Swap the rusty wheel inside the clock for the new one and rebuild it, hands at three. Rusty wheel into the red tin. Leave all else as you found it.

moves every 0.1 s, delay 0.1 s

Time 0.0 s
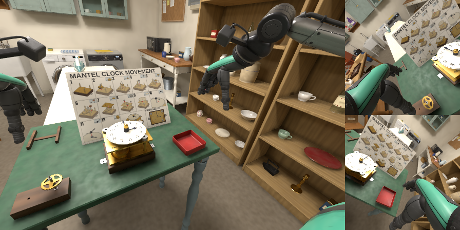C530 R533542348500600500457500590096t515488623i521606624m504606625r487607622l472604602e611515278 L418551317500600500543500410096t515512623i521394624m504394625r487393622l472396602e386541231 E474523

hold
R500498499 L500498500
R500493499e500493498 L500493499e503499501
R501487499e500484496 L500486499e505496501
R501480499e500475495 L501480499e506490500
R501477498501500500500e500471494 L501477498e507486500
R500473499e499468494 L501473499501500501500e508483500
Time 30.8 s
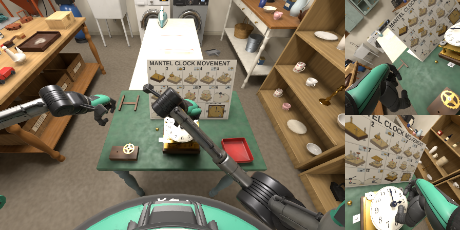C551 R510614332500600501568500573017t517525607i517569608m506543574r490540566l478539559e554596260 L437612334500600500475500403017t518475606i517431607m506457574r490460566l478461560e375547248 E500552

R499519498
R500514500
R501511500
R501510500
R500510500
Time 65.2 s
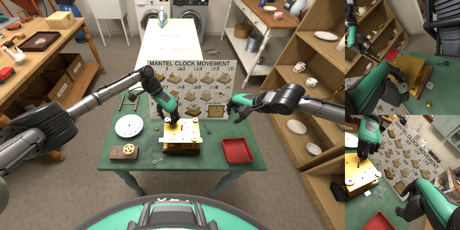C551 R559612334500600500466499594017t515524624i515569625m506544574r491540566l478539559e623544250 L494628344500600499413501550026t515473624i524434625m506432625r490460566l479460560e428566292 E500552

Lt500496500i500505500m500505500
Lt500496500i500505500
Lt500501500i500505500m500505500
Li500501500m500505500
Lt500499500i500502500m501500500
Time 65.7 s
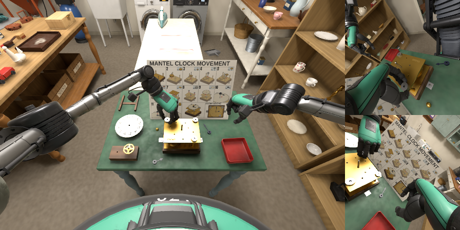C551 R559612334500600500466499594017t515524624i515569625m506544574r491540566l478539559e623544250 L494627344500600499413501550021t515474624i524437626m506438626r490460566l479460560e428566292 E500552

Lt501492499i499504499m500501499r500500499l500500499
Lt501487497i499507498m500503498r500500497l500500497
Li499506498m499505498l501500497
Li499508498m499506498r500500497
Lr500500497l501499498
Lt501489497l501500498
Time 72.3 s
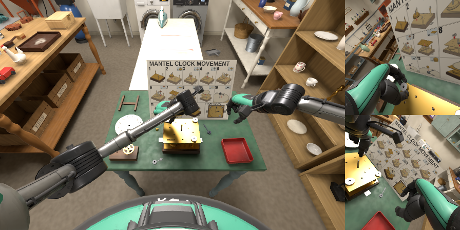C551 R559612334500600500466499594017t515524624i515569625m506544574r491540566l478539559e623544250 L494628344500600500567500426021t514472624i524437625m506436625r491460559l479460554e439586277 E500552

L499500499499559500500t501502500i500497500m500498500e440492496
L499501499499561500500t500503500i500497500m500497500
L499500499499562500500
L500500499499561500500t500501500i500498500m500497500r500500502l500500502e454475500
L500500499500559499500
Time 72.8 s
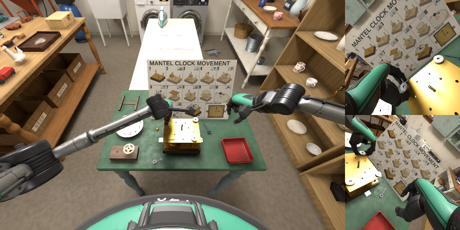C551 R559612334500600500466499594017t515524624i515569625m506544574r491540566l478539559e624544250 L494628344499600499470499405027t515475624i524433625m506433625r491460559l479460554e414578276 E500552

L499500500499557499500i500498500r500500503
L499500500499554499500l500500502
L499500501499550499500
L500500501499549498500e508484518
L500500501499550499500
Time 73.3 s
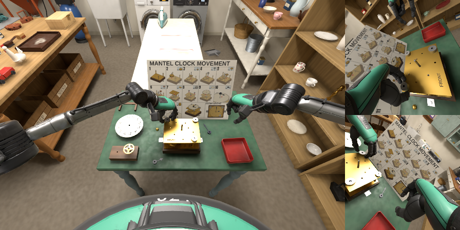C551 R559612334500600500466499594017t515524624i515569625m506544574r491540566l478539559e624544250 L494628344499600500403499475029t515475624i524431625m505431625r491460562l478460557e409567283 E500552

L501500500499552499500t500497500i500502501m501504500r499499504l501501503
L501500498499556500500t500495500i500504500m501505500
L501500499499554500500i500504500m501505500
L501499500499535500500t500496500i500505500m500505500r500500501
L500499500499514500500t500501500i500504500m500505500
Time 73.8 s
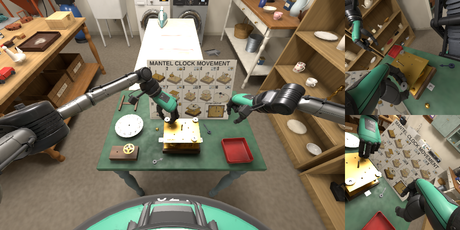C551 R559612334500600500466499594017t515524624i515569625m506544574r491540566l478539559e623544250 L494627344500600500412500548021t515472625i524436625m506437625r490460566l479461560e426564293 E500552

Li500505500m500499500
Lt500496499i500501499m500502499
Lt501489498i499503499m500504498r500500498l500499498
Lt501485496i499505498m500507497r500500497l501500497
Lt501489498i499505499m500506498
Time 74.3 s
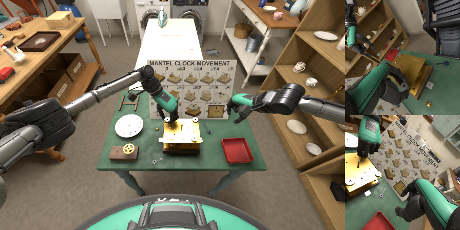C551 R559612334500600500466499594017t515524624i515569625m506544574r491540566l478539559e623544250 L494627344500600500413500550019t515471624i523437625m506438625r490460565l479461558e427564293 E500552

Lr500500497l501500497
Lt501490497i499506498r500500497
L500500500501485500500t501489497m500506497l500500497
L500501500501462500500r500500497l500500498
L499500500501447500500t501488497l500500498e452505477
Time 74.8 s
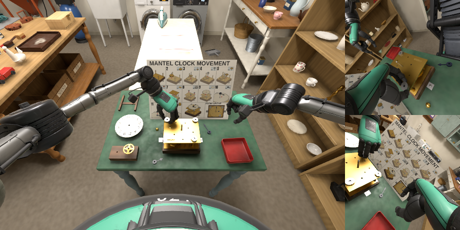C551 R559612334499600500466499594017t515524624i515569625m506544574r491540566l478539559e623544250 L494628344499600500402499519018t515471624i524437625m507439625r490460560l479461554e421565290 E500552

L499500500500445499500t501487496i499506498m499506498r500499497l500499498
L500500500500448499500t502486496i499507498m499507498e470504480
L500500500501451499500l500499498
L501500500501452499500r500499498l500499499
L501500499501451500500m500507497l500499499
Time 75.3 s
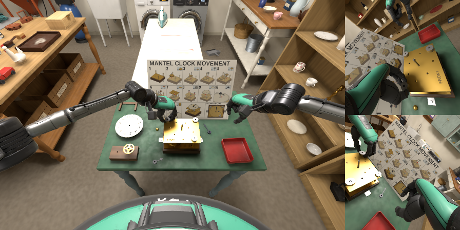C551 R559612334500600500466499594017t515524624i515569625m506544574r491540566l478539559e624544250 L494628344500600500418500443017t515470624i524437625m506439625r490459557l478460552e406568281 E500552

L501500500500449500500
L501500500500446500500r499498499l500499499
L501500500501443500500
L501499501501440501500
L501499501500438501500e552521504
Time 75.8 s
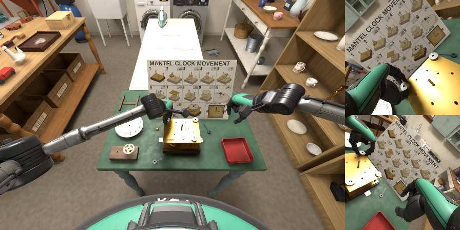C551 R559612334500600500466499594017t515524624i515569625m506544574r491540566l478539559e624544250 L494627344501600500498500400017t514471624i524438625m506439625r490457556l478458551e418580277 E500552

L501500501500438501500
L501499501500439501500
L501499500500449501500t502491498i499503499m500504499
L501500500500470501500t501499500i500499500m500501500
L501500500500499501500t501501500i500498500m500499500
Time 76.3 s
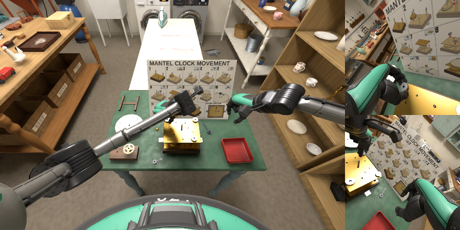C551 R559612334500600500466499594017t515524624i515569625m506544574r491540566l478539559e623544250 L494627344501600501576500435018t513472624i523438625m506438626r490457556l478458551e442585279 E500552

L500500500499531501500t502501500i500498500m500499499e469496501
L500500500499552501500t501502500i500497500m500498499
L500500499499560501500t501502500i500497500m500498500
L499500498499561501500t500503499i500496500m500494500r500501502l500501501e443483496
L500500498499562500500t500503500i500496501r500502506l501502505
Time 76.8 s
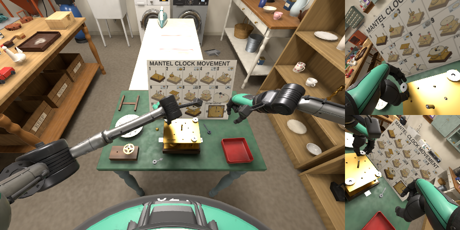C551 R559612334500600500466499594017t515524624i515569625m506544574r491540566l478539559e624544250 L494627344500600500508500400026t514475624i524434625m506434625r490457556l478458551e421581277 E500552

L500500499499561500500t500501500r500501505l500502504
L500500500499559499500r500501503l501501506
L499500500499556499500i500499500r500502504
L499500500499552499500l501500504
L500500499499549499500i501504499l500500502e500478517
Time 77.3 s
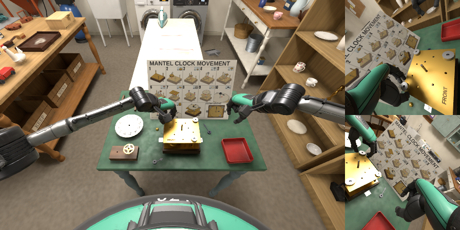C551 R559612334500600500466500594017t515524624i515569625m506544574r491540566l478539559e624544249 L494627344499600501421500439033t515476624i522425626m506431625r490461563l479461558e407568280 E500552

L501500497498549499500i501507498r500500502
L503500494498550499500i502509498
L504500490498552500500t500497500i503508499m500503500r500499502l501500501
L504500487497557500500t500495500i505505499m500504500r500499501
L503500484496557500500i506503500m500504500
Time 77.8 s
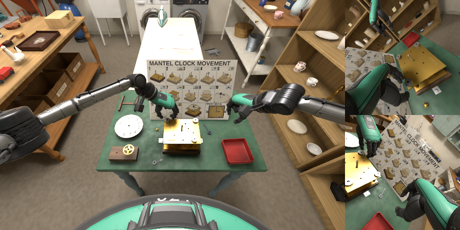C552 R559612334500600500466500594017t515524624i515569625m506544574r491540566l478539559e623544247 L494627346500600502404499527029t515473624i518426625m505433625r490460566l479461560e418564288 E500552

L502500480496540500500t500496500m501505500
L498499490499517500500t500496500i503502501m501504500
L499499497499505500500i501505500m500505500
L500500501499496500500t501500500i500506500m500501500
L500501502499475500500i500506500e475502491
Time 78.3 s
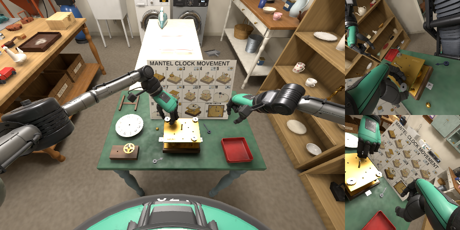C551 R559612334500600501466499594017t515524624i515569625m506544574r491540566l478539559e624544250 L494627344500600500412500548023t513472625i524431626m506437626r490460566l479461560e426563293 E500552

L500501501500454500500i500506500
L499500498500446500500i500506500
L499500497501447500500t501498500i500501500
L500500499501450499500t501493498i499502499m500503499r500500499l500500499
L500500501501452499500t502487497i499504498m500507498r500500497l500500497e483507484
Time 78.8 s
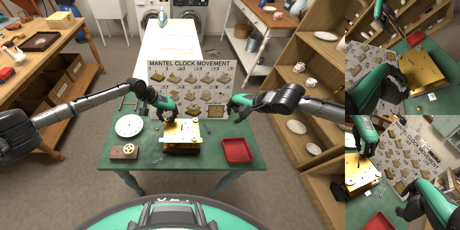C551 R559612335500600501466499594017t515524624i515569625m506544574r491540566l478539559e624544250 L494627344500600500409500459019t514470624i524437625m506436626r490460566l479460559e408564285 E500552

L501500501500452499500t502485496i499506498m499509497
L501500501500450500500r500500497
L500500501501448500500i499506499r500500497l501499498
L500500501501445500500t501486496l501499498
L500500501501441501500r500500497l501499498
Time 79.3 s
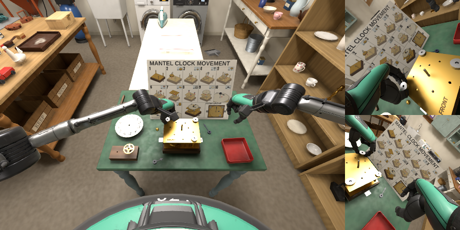C551 R559612334500600500466499594017t515524624i515569625m506544574r491540566l478539559e624544250 L494627344501600499465499406017t515469624i524438625m506437625r490460561l479460556e410574279 E500552

L500500502501439501500i499506498r500500497l500500498e546524503
L500499502501438501500
L500499501501439501500i499505498r500499497l500500498
L500499501500440501500t501488497i499504499m500506498e562507506
L500500500500457501500t501495499i500501500m500502499r500499500
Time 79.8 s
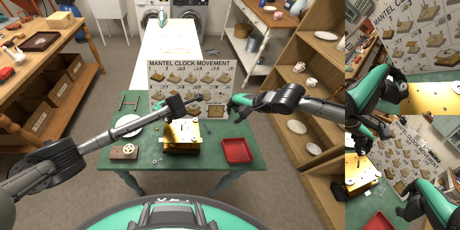C551 R559612334500600501466499594017t515524624i515569625m506544574r491540566l478539559e623544250 L494628344502600500571499429017t514470624i523438625m506437626r490459557l479459553e436583280 E500552

L500499500500480502500t501500500i500499500m500499500r500501502l500500501
L499500500499513501500t501501500i500499500
L499500500499541501500t501502500i500498500m500499500
L499500500500557500500t501502500i500498500m500498500e443492497
L499500499500561500500t500504500i500495500m500495500
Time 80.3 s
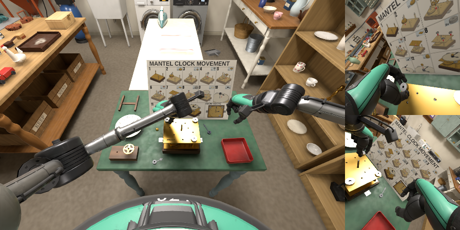C551 R559612334500600500466499594017t515524624i515569625m506544574r491540566l478539559e623544250 L494628344500600500540500408022t515473625i524436625m506436626r490460559l478459554e429582280 E500552

L499500499499561500500t500504500i500495500r500500502l501501502
L500500499499561500500l501502503e453475498
L500500499500559500500r500499504
L499500500500556499500i500499500m501499499r500499504l500501503
L499500500499553499500
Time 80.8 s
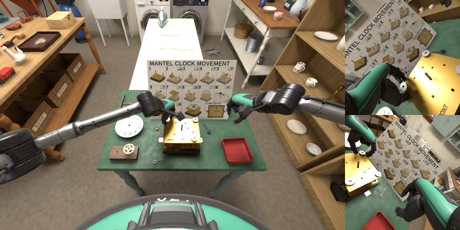C551 R559612334500600500466499594017t515524624i515569625m506544574r491540566l478539559e623544250 L494628343499600500442499418031t515477625i524431625m506431626r490460563l479461557e408570280 E500552

L499500501499549499500
L499500501499546499500t500499499r500500502l500500501e502481515
L500500501499546499500
L500500500499547499500t500499500l500499501
L500500500499549499500t500497500i500503500m500503500
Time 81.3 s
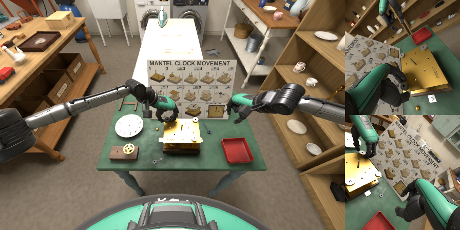C551 R559612334500600500466499594017t515524624i515569625m506544574r491540566l478539559e624544250 L494627344499600500401499487030t515476624i524431625m507430625r490460566l479461559e410563287 E500552

L500500500499553500500t500496500i500504500m500504500
L501499500499551500500t500496500i500504500
L501499500499533499500t500496500i500504500m500504500
L501499500i500504500m500504500
Lt499501500i500504500m500504500
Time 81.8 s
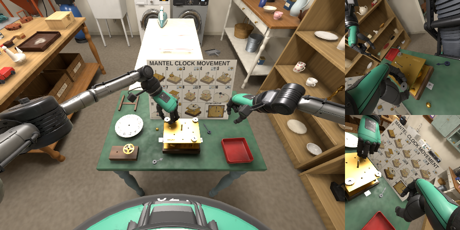C551 R559612334500600500466499594017t515524624i515569625m506544574r491540566l478539559e623544249 L494627343501600499413501550021t516472624i524436625m507436625r490460566l479461559e426562294 E500552

L500499499501500501500i500499500m500504500
Lt500498500i500501500m499500500
Lt501491498i500503499m500501499r500500499l500500499
Lt501488497i499505498m500504498r500500497l500500497
Lt500491498i499504499m500504498l501500497
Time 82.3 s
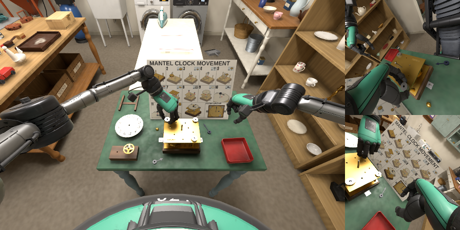C551 R559612334500600500466499594017t515524624i515569625m506544574r491540566l478539559e623544250 L494627343500600500413500550019t515471624i524437625m506437625r490460565l478461558e426562294 E500552

Lt500491498i499505499m500505498r500500497
L500500500500483500500t500491498r500500497l501499498
L500500501500460500500l500500498e462503484
L499500500500448500500t501489497r499500497l500500498
L499500500501449499500t501488497i499506498r499500497l500500498
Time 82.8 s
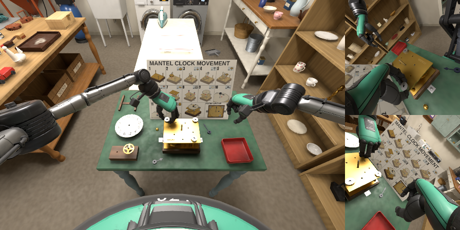C551 R559612334500600500466499594017t515524624i515569625m506544574r491540566l478539559e623544250 L494627344499600500400499509018t514471624i524438625m507438625r490460561l479460555e415563289 E500552

L500500500501453499500t502487496m499506498l500499498
L500500500501454499500i499507498r500499497l500499498
L500500500500455499500l500499498
L500500500500453500500e497515488
L500500500500450500500
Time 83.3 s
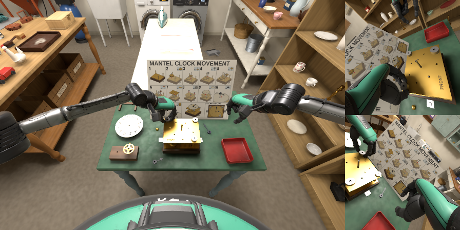C551 R559612334500600500466499594017t515524624i515569625m506544574r491540566l478539559e623544250 L494628343500600499425500434017t514470624i524438625m506438625r490459557l478459552e405565282 E500552

L501500500500447500500t503488497r500499499l500499499
L501500501501444500500
L500500501501440501500e539526501
L500500501500438501500t504487497r500499499
L500500501500438501500
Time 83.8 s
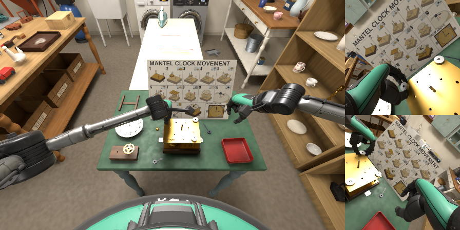C551 R559612334500600501466499594017t515524624i515569625m506544574r491540566l478539559e624544250 L494627344501600500513500401017t514471624i524439625m506439625r490458556l478458551e420578280 E500552

L501500501500439501500e560513507
L501499500500444501500t503490498i499504499m500503499
L501499500499463501500t501497500i500501500m500501500
L501500500499489501500t501500500i500499500m500499500
L500500500499522501500t501502500i500498500m500499500
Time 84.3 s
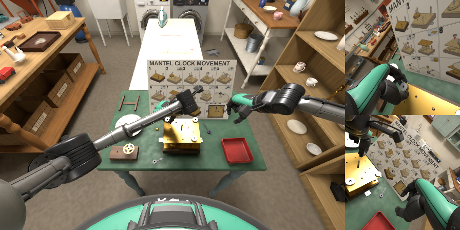C551 R559612334500600500466499594017t515524624i515569625m506544574r491540566l478539559e623544250 L494627344501600501574500433020t513472625i524439625m505437625r490458556l478458551e440582282 E500552

L500500499499547501500t501502500i500497500m500499500e454493498
L499500499499559501500t500502499i500497500m500498499
L499501499499561501500t500504500i500496500m500496500
L499501499499561500500m500497500e448478496
L500501499499561500500m500498500
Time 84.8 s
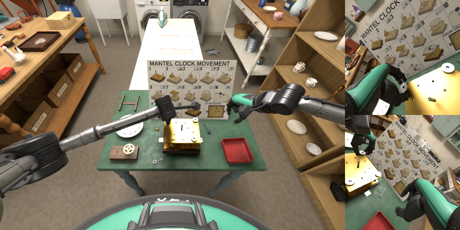C551 R560612334500600500466499594017t515524624i515569625m506544574r491540566l478539559e624544250 L495628344499600500493500400028t514476624i524434625m506433625r490458556l478458551e416576280 E500552

L499500499499558500500t500499500i500497500m500498500r500502502l501502502
L499500499499555499500t500499500r500503503l501502503
L499500500499551499500r500501506l500501502
L499500501499547499500r500499504l500501502e497477514
L500500501499545499500r500500503
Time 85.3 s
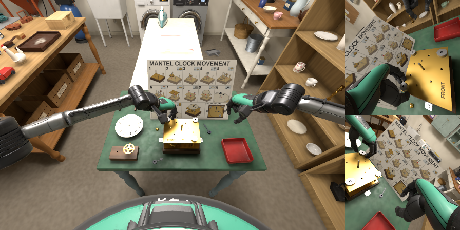C551 R559612334500600500466499594017t515524624i515569625m506544574r491540566l478539559e624544250 L494628343499600500416499446030t515476624i524431625m506432625r490459561l478460553e406563284 E500552

L499500501499545499500r500500502l501501502
L500500501499546499500
L500500500499549500500t500494500i500504500m501504500r500500504l500500505
L501500500499555500500
L501499500499549500500i500504500m501504500
